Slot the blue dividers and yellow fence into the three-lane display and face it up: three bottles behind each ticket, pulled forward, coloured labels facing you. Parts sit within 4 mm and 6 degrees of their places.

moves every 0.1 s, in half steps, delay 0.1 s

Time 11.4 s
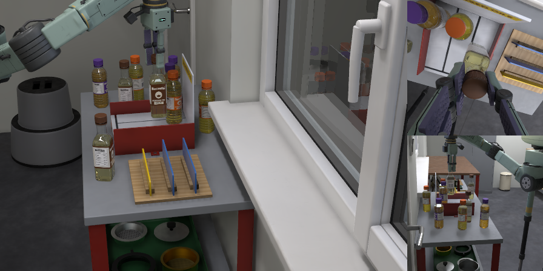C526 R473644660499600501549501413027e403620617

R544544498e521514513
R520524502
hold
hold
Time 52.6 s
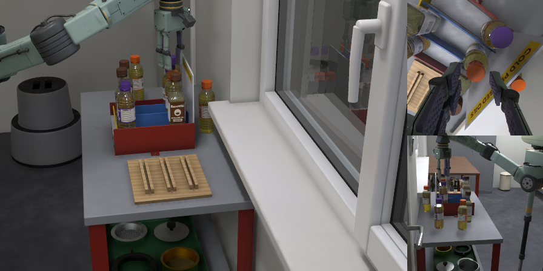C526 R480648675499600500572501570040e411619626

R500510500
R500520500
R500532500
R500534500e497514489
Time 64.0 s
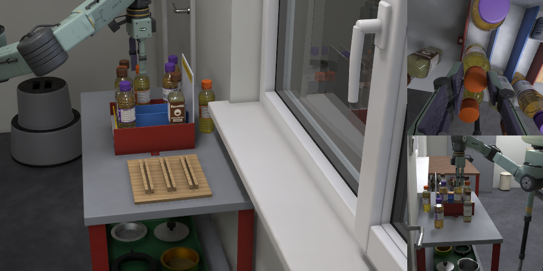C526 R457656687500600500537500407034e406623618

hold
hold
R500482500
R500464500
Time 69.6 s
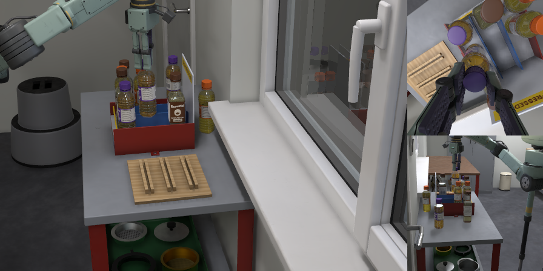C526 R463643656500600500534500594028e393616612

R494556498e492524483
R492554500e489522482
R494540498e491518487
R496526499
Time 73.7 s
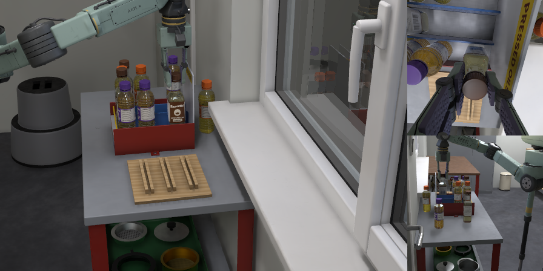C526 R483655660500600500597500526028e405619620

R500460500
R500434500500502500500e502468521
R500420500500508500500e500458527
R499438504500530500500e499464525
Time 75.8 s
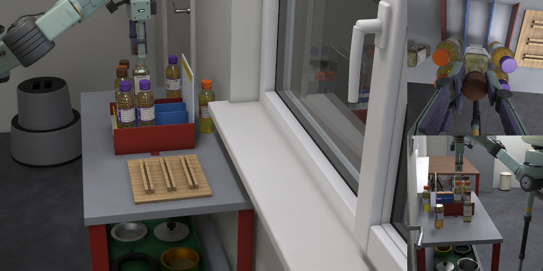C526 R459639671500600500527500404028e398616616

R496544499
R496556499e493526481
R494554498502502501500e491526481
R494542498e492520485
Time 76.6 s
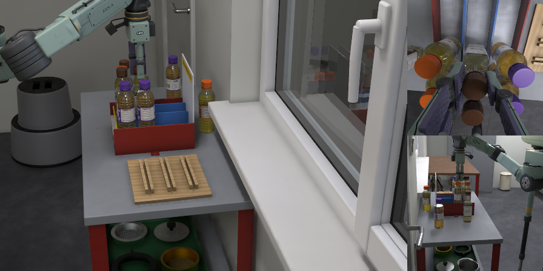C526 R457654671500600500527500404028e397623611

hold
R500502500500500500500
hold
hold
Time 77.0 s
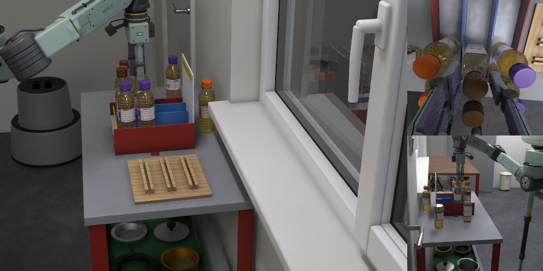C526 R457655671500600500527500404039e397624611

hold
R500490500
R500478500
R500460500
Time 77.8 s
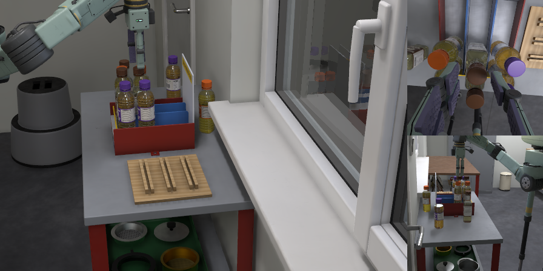C526 R457645673500600500526500404047e398620613

R525498578
R533508606
R540514620500502500500e567486582
R540524633e569490591
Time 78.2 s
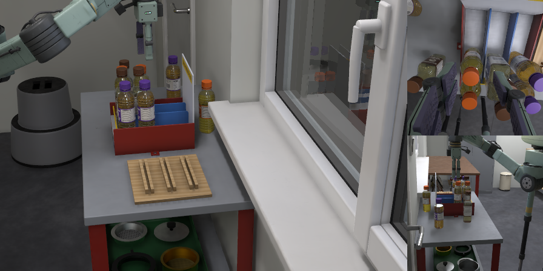C526 R463645690499600500526500403050e407616623

R539532630e564498594
R539540630e561506597
R540542626501502498500
R537540621
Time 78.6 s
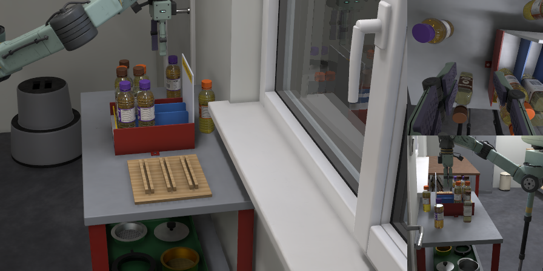C526 R471652717499600500525500403050e420615643

R532534603
R524524574
R515514548
R508506521
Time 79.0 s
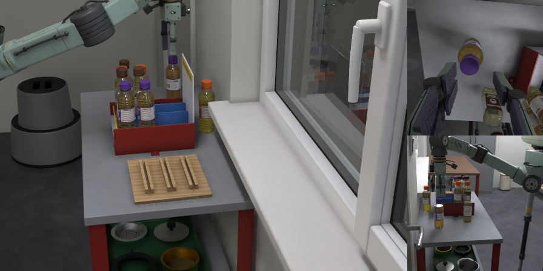C526 R477658736499600499524499403050e429619662

hold
hold
hold
hold
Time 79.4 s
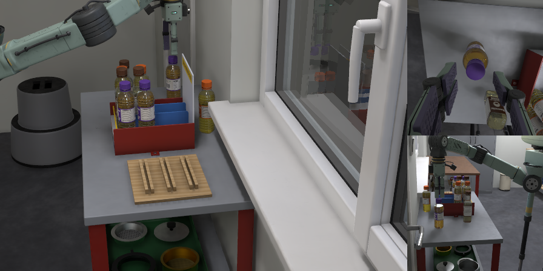C526 R477658738500600500524500403050e430619664

R500510500
R500520500e500502494
R500532500
R500534500500500500489
R500530500
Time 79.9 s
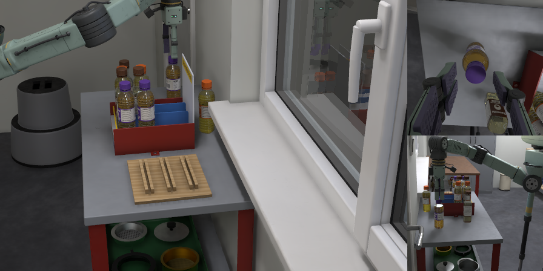C526 R477662738500600500524500403050e430620664

R501520498500500500469
hold
R500502500
hold
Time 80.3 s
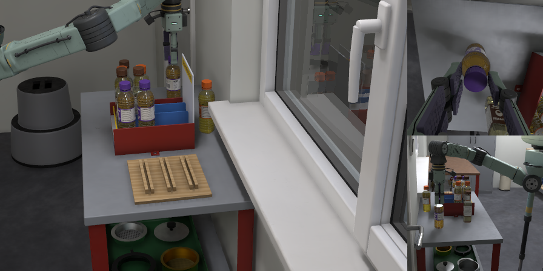C526 R477666738500600500524500403031e431622662

hold
R500500500
R500498500
R500490500
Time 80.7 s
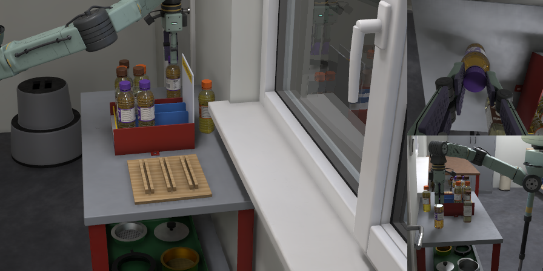C526 R477666738500600500524500403028e431622662

R501478498500498500500
R498456487500484500500
R496438470500466500500e486474485
R493422440500436500500e478474462
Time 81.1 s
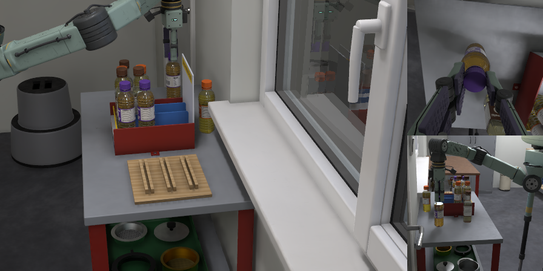C526 R477662737500600500528500404028e430621663

R491418412500408500500e475480445
R489426390500390500500e473492429
R487440381498386499500e472500425
R491460376498384499500e473514423
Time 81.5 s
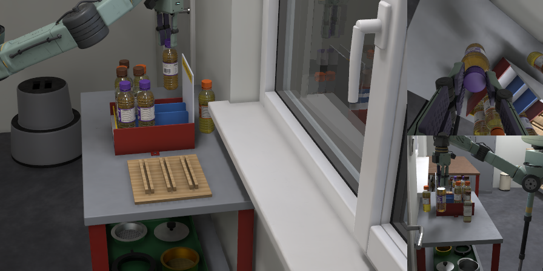C526 R476646720500600501577500436028e425617652

R494476373498380501500e471520423
R501492375499382502500e467516428
R505498376499384502500e460506432
R508500375498382499500e455502435
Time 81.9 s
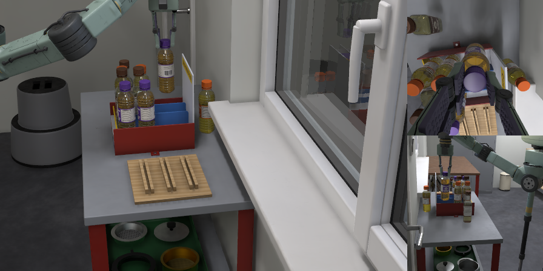C526 R474641695500600501599500513028e419620636

R508500381498386499500e456498445
R507500385498386499500e458498452
R506500395500392500500e462498460
R503498420500414500500e471498471
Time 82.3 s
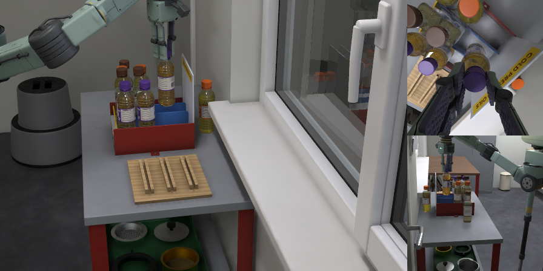C526 R476641671500600500559500581028e410620624

R502498451500444500500e482496484
R500500477498470499500
hold
hold
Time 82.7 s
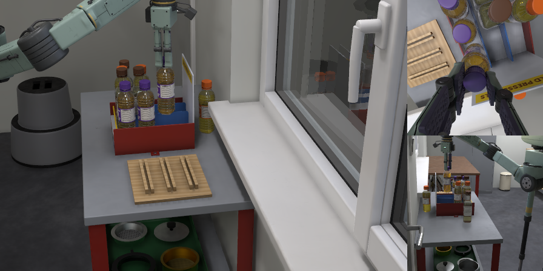C526 R476641659500600501518499598028e406620620

hold
R500510500e491494495
R498526499500502500500e484490491
R496544499e484504483
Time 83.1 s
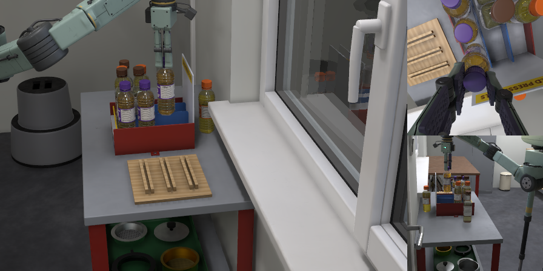C526 R476642658500600500516500599028e405620619

R494556500500502500500e487518480
R494554498
R494542500502502501500
R496526501
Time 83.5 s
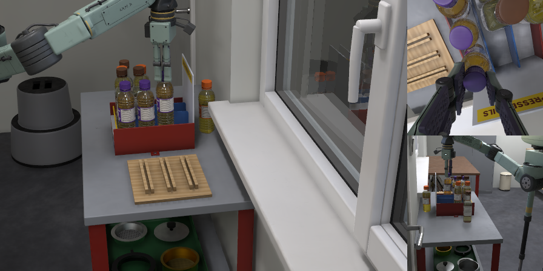C526 R476651658500600500517500599028e402622615

R498514499
R498506499
R500504500500500500511
hold
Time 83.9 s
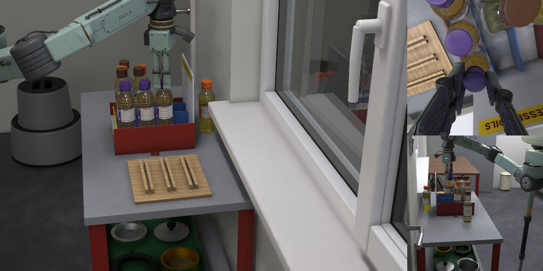C526 R475656658500600500518500598028e402625614

hold
hold
hold
hold
R500482500
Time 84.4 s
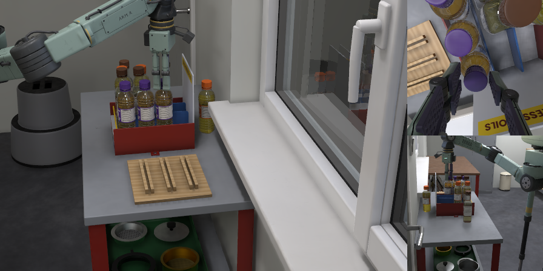C526 R475656658500600500518500598039e402625614

R498462499e499476510
R496442505e501466517
R492438514500498500511e503464520
R479456536e502474515
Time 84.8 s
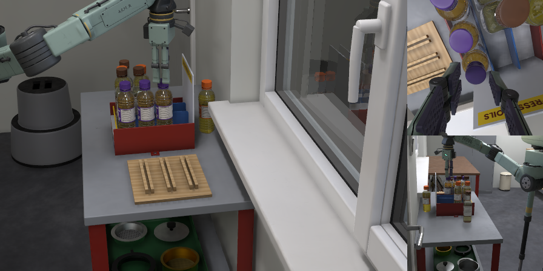C526 R475650658500600500518500598039e402621616

R466482559500498500500e500484508
R450496583e503488509
R440500603500498500500e506486514
R432500618500496500500e513484520
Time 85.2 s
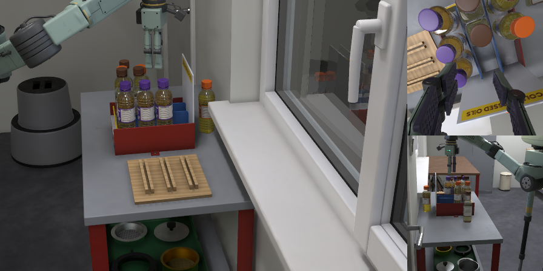C526 R468644669500600500517500599050e402617618

R431502615e517482528
R431510615501498502500e520482531
R431520615501498502500e525484536
R437532607e527488537
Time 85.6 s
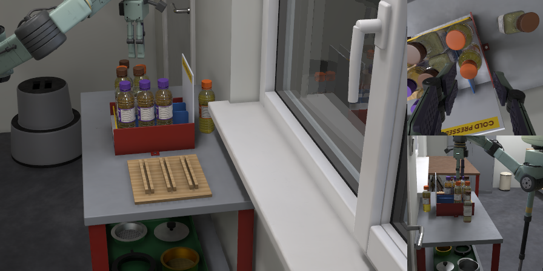C526 R454645693500600500515500599050e405613623

R446544592502498501500e527496535
R461538568502498501500
R475526543e524514518
R488512519e517518507
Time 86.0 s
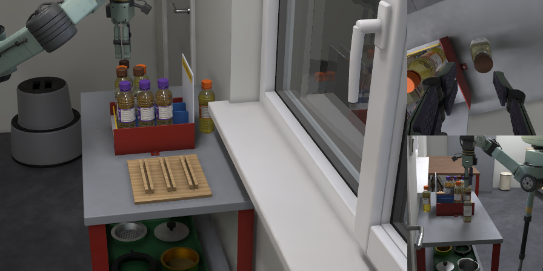C526 R443652712500600499513501599050e410611630

hold
hold
hold
hold
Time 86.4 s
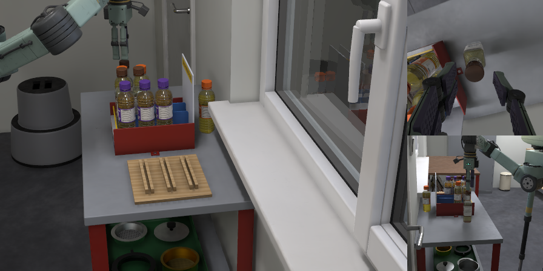C526 R441654715500600500513500599050e412614631

hold
R502502499
hold
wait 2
R500512500
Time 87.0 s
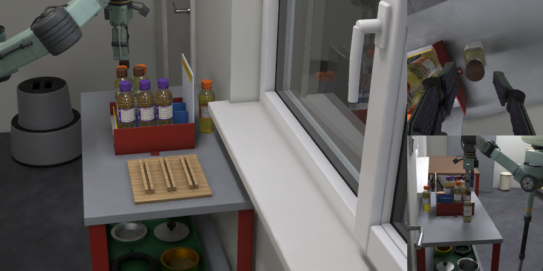C526 R441654714500600500513500599050e412614631

R500526500
R500542500
R500548500500500500489e504516493
R500542500
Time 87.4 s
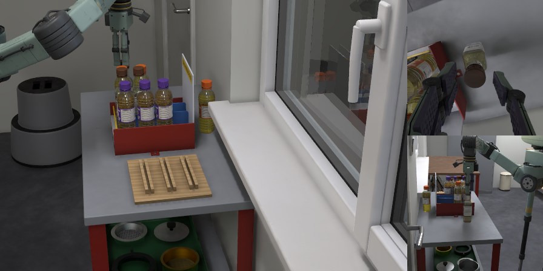C526 R441660714500600500513500599050e413616631

R500526500500500500470
R500510500
hold
R500500500
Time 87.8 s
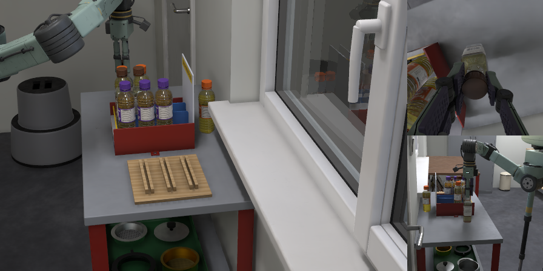C526 R441665714500600500513500599028e414618630

hold
hold
R500498500
R500490500
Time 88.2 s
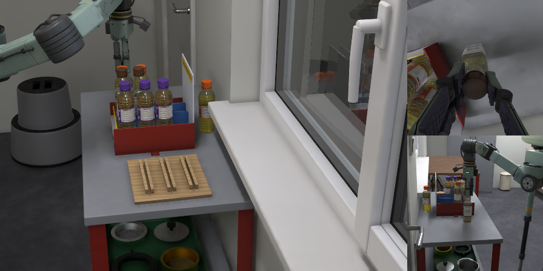C526 R441665714500600500513500599027e414619630

R500478500500502500500
R507456498500514500500
R516438494500532500500e485460510
R531422488500562500500e490466514
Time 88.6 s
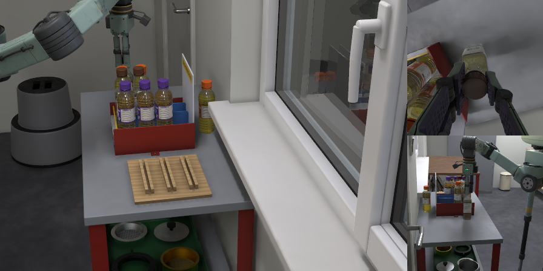C526 R442659714500600500520500598027e413617630

R545420480500586500500e489466516
R562428472500604500500e499480518
R573440465498610499500e498476520
R578458461498612499500e508492517
